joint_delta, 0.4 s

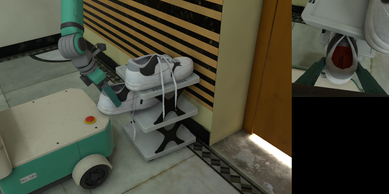R joints 134 -26 -9 67 18 -59 40, 166 -85 270, 41 2 -91, 5 -100 0, 86. Camera -215 -977 885, 43 72 -54, 84 -54 -5

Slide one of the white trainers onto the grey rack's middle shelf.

R499499500500498504498490
